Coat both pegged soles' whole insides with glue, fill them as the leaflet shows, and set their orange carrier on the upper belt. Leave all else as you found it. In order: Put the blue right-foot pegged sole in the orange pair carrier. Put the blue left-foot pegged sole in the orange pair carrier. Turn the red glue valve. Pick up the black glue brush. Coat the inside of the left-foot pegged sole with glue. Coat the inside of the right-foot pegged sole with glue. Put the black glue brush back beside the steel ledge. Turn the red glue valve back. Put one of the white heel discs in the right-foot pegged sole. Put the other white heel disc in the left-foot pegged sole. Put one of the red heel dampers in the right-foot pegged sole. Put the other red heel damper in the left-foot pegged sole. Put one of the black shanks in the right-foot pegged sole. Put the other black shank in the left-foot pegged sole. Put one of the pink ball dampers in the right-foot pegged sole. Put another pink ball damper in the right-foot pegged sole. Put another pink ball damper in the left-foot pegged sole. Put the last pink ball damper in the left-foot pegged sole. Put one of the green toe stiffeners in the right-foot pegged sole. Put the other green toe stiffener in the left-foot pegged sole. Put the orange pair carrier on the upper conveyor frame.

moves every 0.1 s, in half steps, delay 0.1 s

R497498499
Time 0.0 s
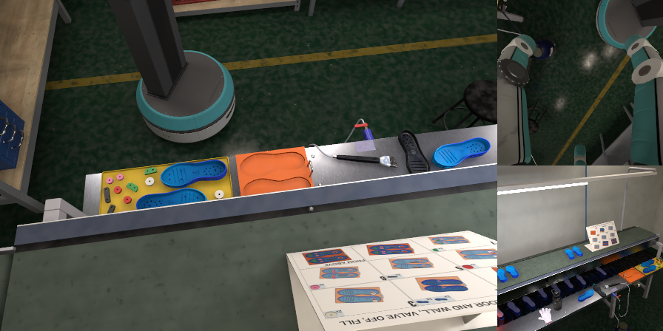C564 R515629511500600500535500594158t500410647i585472647m553573647r447573647l415472647e431559567

B502500498
B506500491
B512501482
B518501472
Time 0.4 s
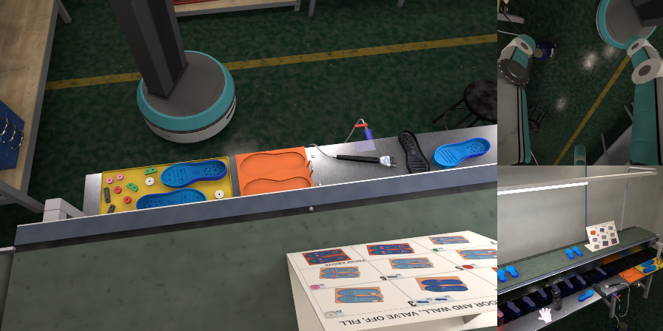C564 R515629507500600500537500593158t500410647i585472647m553573647r447573647l415472647e433559565

B524501463
B530501455
B535501448
B539500441
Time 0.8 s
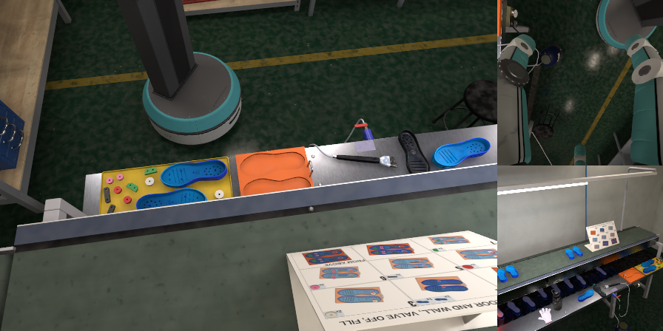C564 R517629489500600500549500587158t500410647i585472647m553573647r447573647l415472647e442559558

R499500498 B543500435
B547500429
B549500425
B551500421
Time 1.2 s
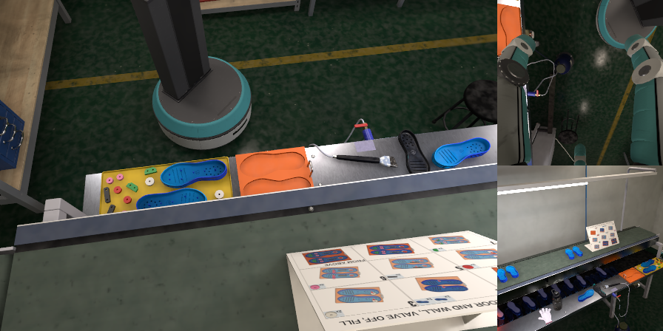C564 R514629460500600500566500575158t500410647i585472647m553573647r447573647l415472647e455559543

B553500419
B554500418
B554500418
B554500419
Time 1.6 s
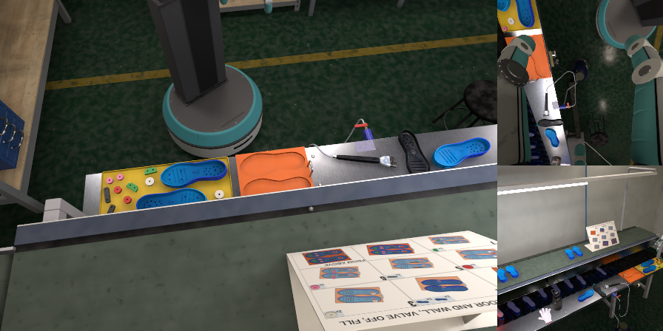C564 R503629428500600500582500557158t500410647i585472647m553573647r447573647l415472647e466559522

B552500421
B550499424
B547500428
B544500433
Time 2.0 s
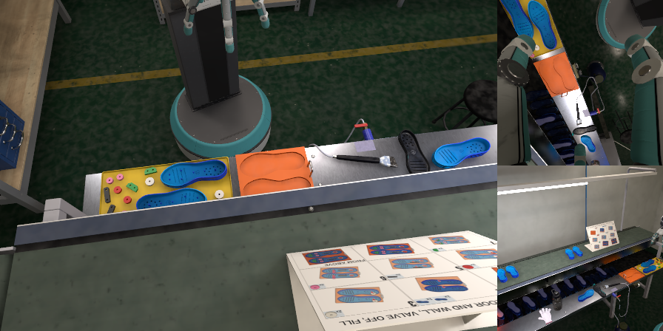C564 R485629401500600500593500536158t500410647i585472647m553573647r447573647l415472647e471559502

B540500439
B536501446
B530501453
B525501461
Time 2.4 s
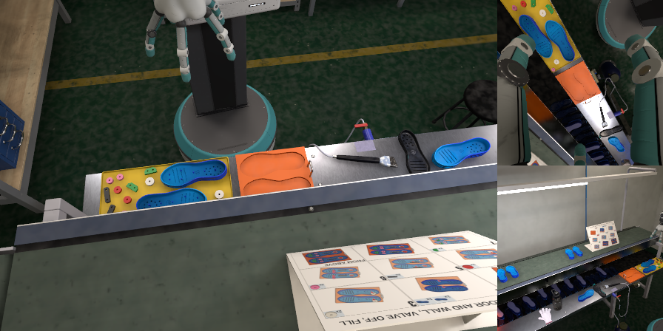C564 R469629384500600500598500520158t500410647i585472647m553573647r447573647l415472647e472559486

B519501470
B514501479
B508500488
hold
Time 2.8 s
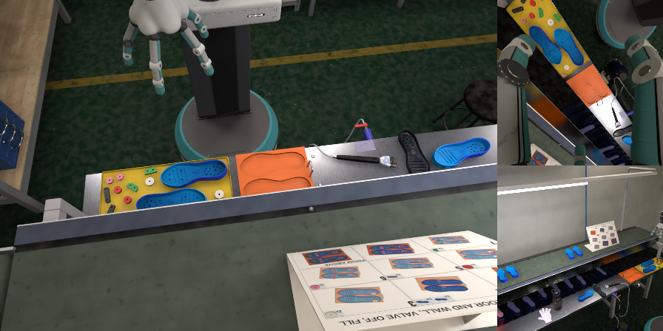C564 R461629378500600500599500514158t500410647i585472647m553573647r447573647l415472647e471559480

hold
hold
hold
hold
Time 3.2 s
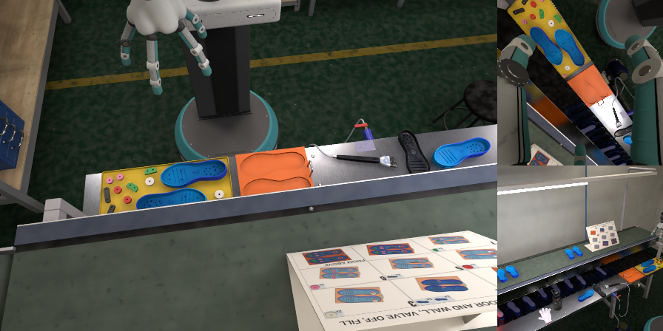C564 R461629379500600500599500514158t500410647i585472647m553573647r447573647l415472647e471559479

hold
hold
R475512507500498500500
R448526510500494500500
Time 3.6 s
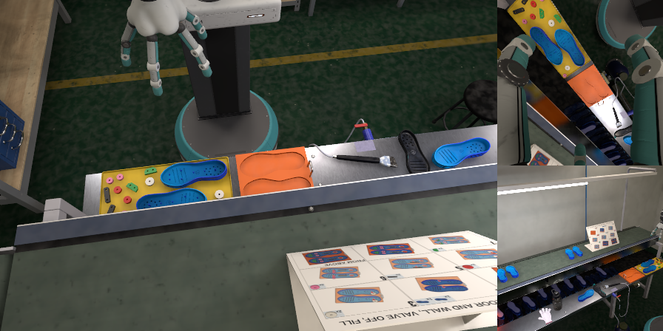C564 R461629379500600500599500514158t500410647i585472647m553573647r447573647l415472647e471559479

R424538511500492500500
R412546513500490500500
R405548513498488501500
R404550516498488501500
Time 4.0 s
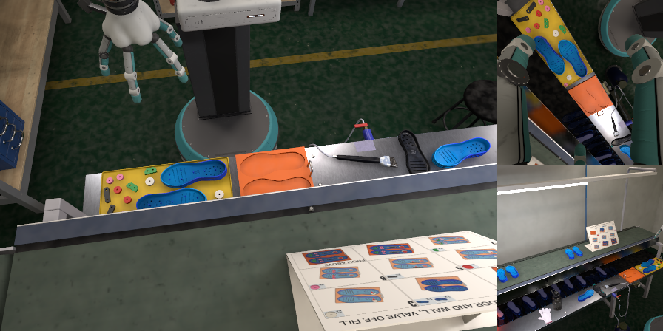C564 R442640381500600500598500522158t500410647i585472647m553573647r447573647l415472647e468559477

R404550516500490500500
R406548515500490500500
R421540513499490503500
R439530511499494503500
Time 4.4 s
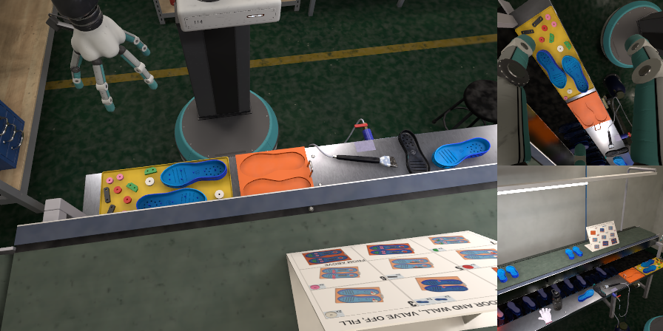C564 R422650383501600500596499529158t500410647i585472647m553573647r447573647l415472647e463561473

R468516507
hold
R501498502
R501498502500498500500
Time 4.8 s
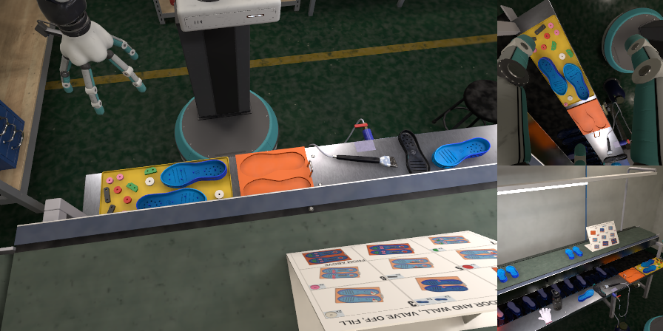C564 R418652384500600500595500530158t500410647i585472647m553573647r447573647l415472647e461561472

hold
hold
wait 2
R502498504
R500496504
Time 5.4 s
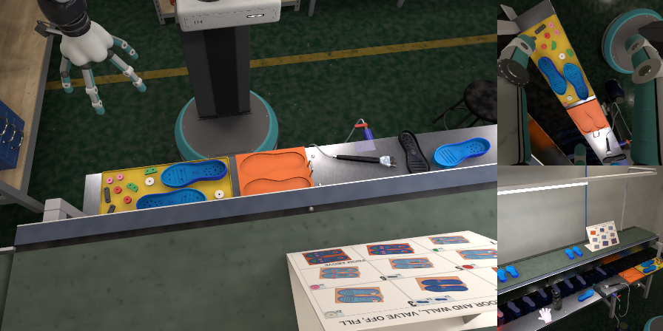C564 R418652384500600500595500531158t500410647i585472647m553573647r447573647l415472647e461561472

hold
hold
hold
R508516499500510500500t500503500i497501500m498497500r502497500l503501500
R515532495500520500500t500507500i493502500m496494500r504494500l507502500
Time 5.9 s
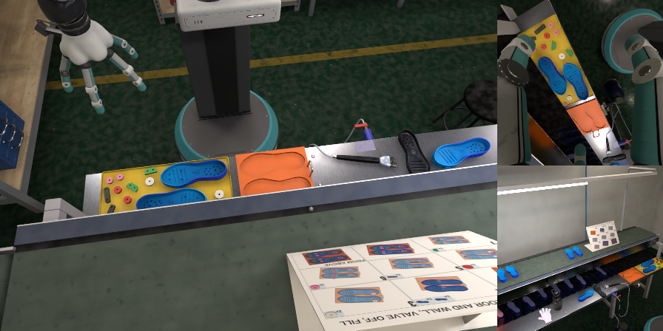C564 R418652384500600500595500530158t500410647i585472647m553573647r447573647l415472647e461561472

R523548492500530500500t500510500i491503500m495492500r505492500l509503500
R526556491500536500500t500510500i491503500m494492500r506492500l509503500
R530562489500538500500t500508500i491503500m494492500r506492500l509503500
R529562487498538501500t500506500i490503500m494492500r506492500l510503500
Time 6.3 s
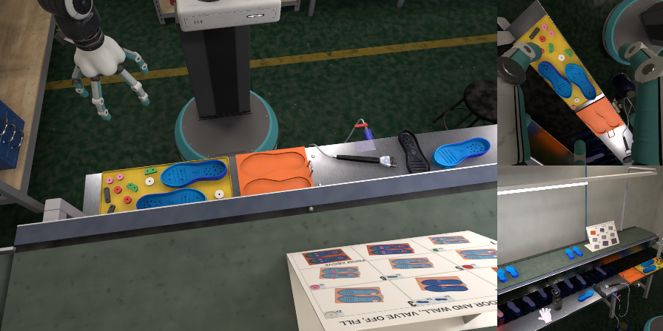C564 R423663382500600500600500507139t500422647i574476647m546563647r454563647l426476647e461562467

R527560488498538501500t500505500i490503500m494492500r506492500l510503500
R528562490500538500500t500506500i490503500m494491500r506491500l510503500
R528562490500538500500t500507500i490504500m493491500r507491500l510504500
R530562489498538501500t500508500i490504500m493491500r507491500l510504500
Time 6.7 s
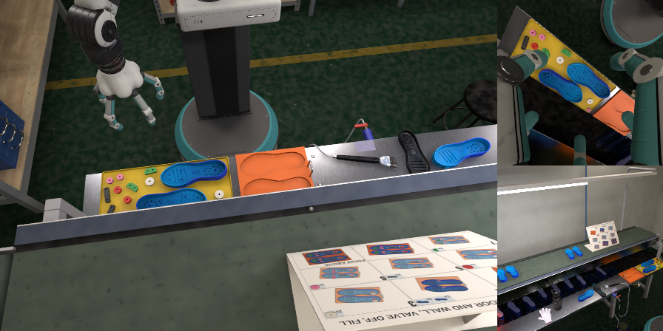C564 R430677379500600501598500478117t500430647i562480647m538552647r462552647l438480647e460565461

R528560490497538499500t500508500i489504500m493491500r507491500l511504500
R528560490499536498500t500508500i489503500m494491500r506491500l511503500
R528562490500538500500t500508500i495501500m497496500r503496500l505501500
R530562489498538501500t500508500i495501500m497496500r503496500l505501500
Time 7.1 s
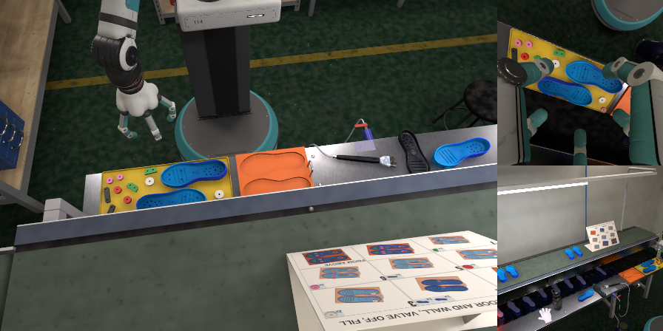C564 R435689377500600500589500455095t500439647i551484647m531543647r469543647l449484647e460567456

R528560490498538501500t500509500i496501500m498497500r502497500l504501500
R528560490500538500500t500505500
R527560488499538498500t500505500
R528560490497538499500t500503499i495502499m497495499r503495499l505502499
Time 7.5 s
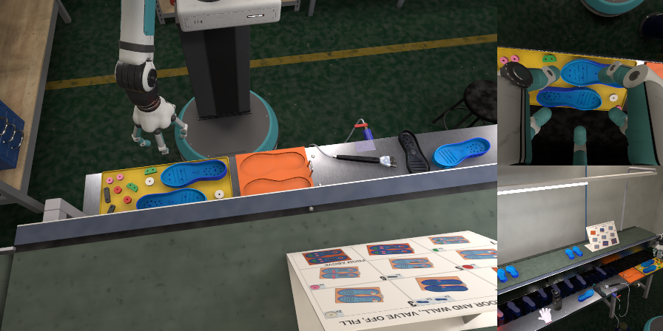C564 R442705374500600501570501429082t500449647i546485647m528539647r472539647l454485647e460574445

R528560490498538501500t500508498i489504497m493490497r507490497l511504497
R528562490500536500500t500502500i501500500m500501500r500501500l499500500
R530562489499536498500i504499501m502504501r498504501l496499501
R528562490499538498500
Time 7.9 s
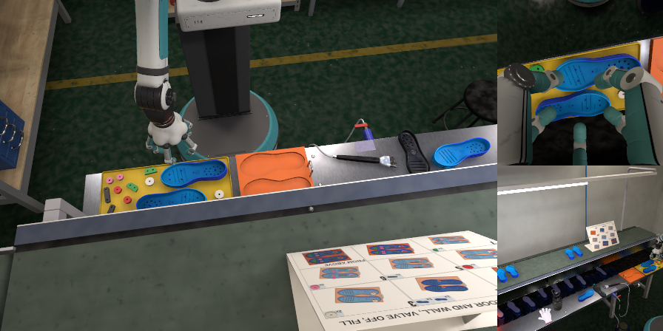C564 R449719371500600501548501412071t500455646i541487646m525535646r475535646l459487646e462580436

R528560490498538501500t500499500
R528558490498536501500
R524550490500532500500
R518538492500524500500
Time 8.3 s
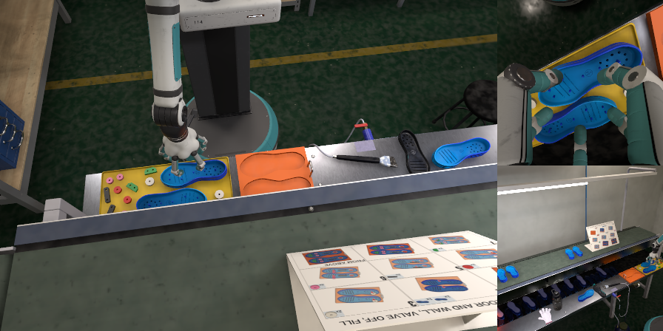C564 R455732368500600500521500402078t500453647i544486647m527538647r473538647l456486647e464588428

R510520498497514499500
R503506501
R499498503500500500500
hold
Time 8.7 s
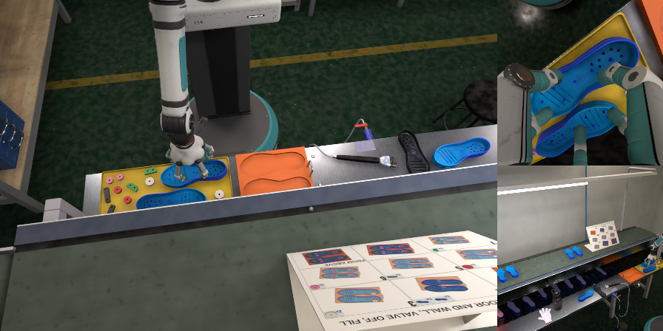C564 R457736367500600500512500401078t500453647i544486647m527538647r473538647l456486647e464590426

hold
R499518503
R499540503
R501556502
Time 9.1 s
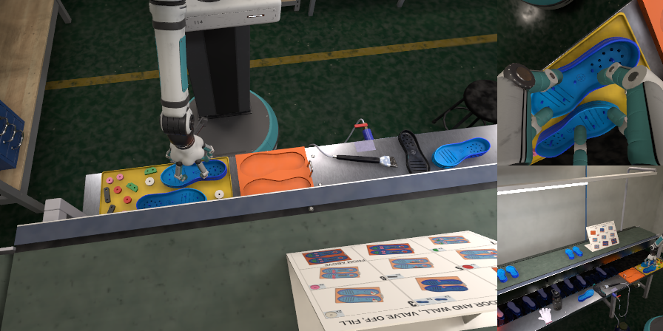C564 R457739367500600500513500401078t500453647i544486647m527538647r473538647l456486647e464593424

R501558502
R501546502
R499528503
R499512503
